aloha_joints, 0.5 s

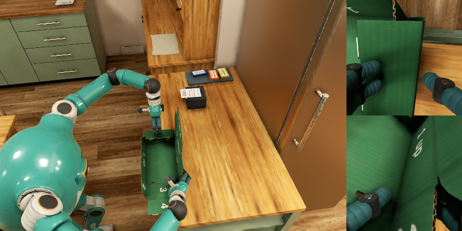R joints 79 65 -51 95 125 -44 -2, 571 -60 878, 14 87 -47, 84 14 52, 30, tips 0 -24 145, 12 24 146, -12 24 147. L joints 97 73 -48 103 104 -93 -37, 506 186 940, -1 -26 -96, 4 96 -26, 46, tips 0 30 145, 12 -34 146, -12 -33 145. Torso joints 375. Base. Camera 491 -683 1898, 8 70 -71, 99 -14 -3
[1.701, 1.266, -0.844, 1.805, 1.818, -1.622, -0.641, 0.36, 0.000, 0.030, 0.145, 0.012, -0.034, 0.146, -0.012, -0.033, 0.145, 1.379, 1.128, -0.892, 1.661, 2.180, -0.761, -0.042, 0.24, 0.000, -0.024, 0.145, 0.012, 0.024, 0.146, -0.012, 0.024, 0.147, 0.375, 0.000, 0.000, 0.000]

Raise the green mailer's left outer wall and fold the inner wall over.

[1.660, 1.296, -0.869, 1.806, 1.817, -1.574, -0.690, 0.34, 0.000, 0.034, 0.145, 0.012, -0.037, 0.147, -0.012, -0.032, 0.147, 1.372, 1.116, -0.905, 1.652, 2.166, -0.754, -0.047, 0.35, 0.000, -0.038, 0.148, 0.012, 0.022, 0.146, -0.012, 0.024, 0.147, 0.375, 0.000, 0.000, 0.000]
